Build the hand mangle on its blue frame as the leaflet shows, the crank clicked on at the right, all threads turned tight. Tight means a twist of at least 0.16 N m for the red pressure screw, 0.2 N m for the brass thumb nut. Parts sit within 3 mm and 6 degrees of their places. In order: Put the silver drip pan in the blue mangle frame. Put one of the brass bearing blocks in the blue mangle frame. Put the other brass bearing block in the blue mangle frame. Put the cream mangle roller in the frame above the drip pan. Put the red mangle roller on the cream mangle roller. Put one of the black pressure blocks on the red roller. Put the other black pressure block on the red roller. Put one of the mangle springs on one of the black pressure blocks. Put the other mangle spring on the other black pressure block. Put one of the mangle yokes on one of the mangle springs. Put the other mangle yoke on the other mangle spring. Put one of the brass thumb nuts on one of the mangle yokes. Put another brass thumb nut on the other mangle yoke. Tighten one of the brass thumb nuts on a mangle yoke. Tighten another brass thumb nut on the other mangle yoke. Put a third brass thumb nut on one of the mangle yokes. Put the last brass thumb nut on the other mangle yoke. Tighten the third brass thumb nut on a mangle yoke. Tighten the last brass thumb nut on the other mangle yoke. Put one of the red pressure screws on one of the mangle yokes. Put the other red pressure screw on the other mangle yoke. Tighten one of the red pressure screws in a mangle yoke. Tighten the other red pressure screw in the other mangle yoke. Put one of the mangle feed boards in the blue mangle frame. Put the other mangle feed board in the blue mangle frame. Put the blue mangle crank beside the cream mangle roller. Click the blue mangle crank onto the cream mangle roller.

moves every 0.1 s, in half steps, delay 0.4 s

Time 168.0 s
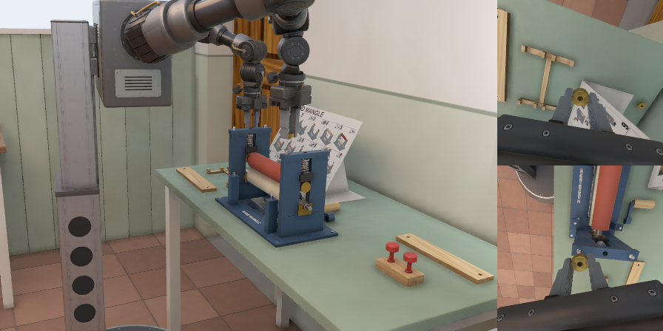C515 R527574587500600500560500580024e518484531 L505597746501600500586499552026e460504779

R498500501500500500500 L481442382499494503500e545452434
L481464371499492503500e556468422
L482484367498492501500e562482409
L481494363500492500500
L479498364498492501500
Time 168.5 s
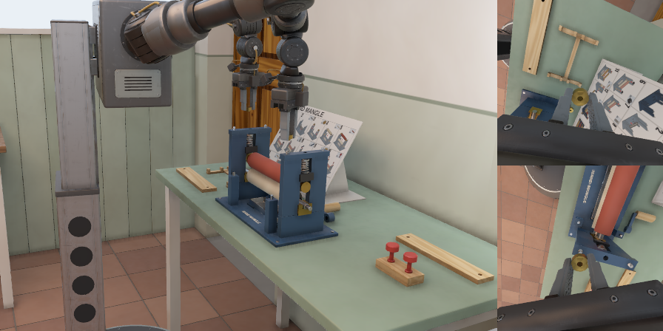C515 R527575587500600500556500583024e518484531 L500576719500600500583499556026e469485765

L478500368498492501500
L479500370498494501500
L479500378500494500500
L482500392500494500500e526496396
L489500424
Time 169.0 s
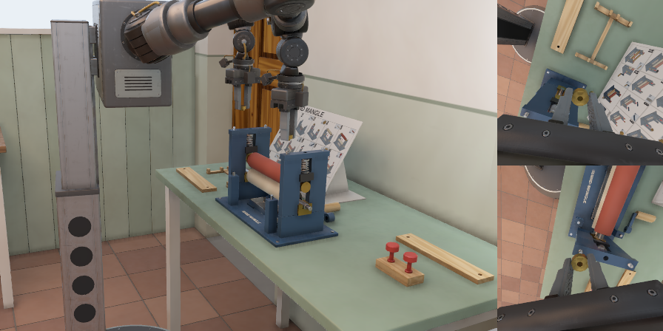C515 R527575587500600500556500583024e518484531 L496574687500600500578500562026e485482739

L493500456498498501500
L497500484
hold
hold
hold
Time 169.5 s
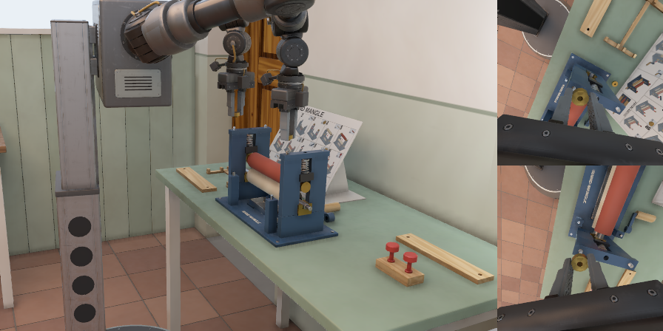C515 R527575587500600500556500583024e518484531 L492574659500600501575500566026e491482716

L499498498
hold
L499498498
hold
hold
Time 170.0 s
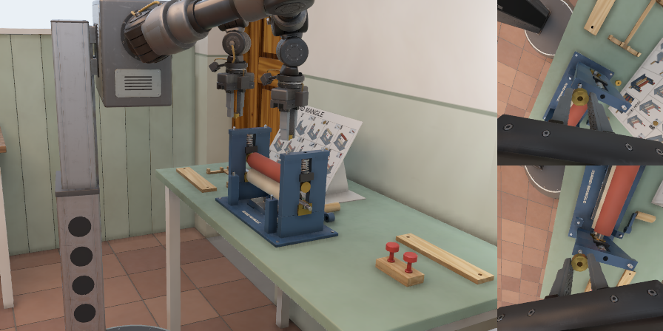C515 R527575587500600500556500583024e518484531 L492574659500600500575500566026e491482716

hold
R500510500500498500500 L498512501
R502524499 L497526503
R502532499 L499534503
R503532501 L501534502
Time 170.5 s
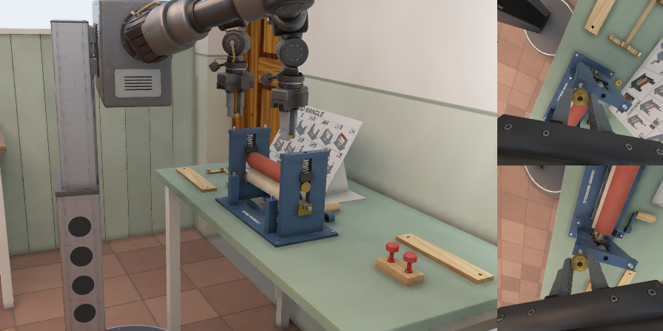C515 R527575587500600500556500583024e518484531 L492574659500600500575500566026e491482716

R500524500 L500526500
R498516501 L498516501
L498508501
hold
hold
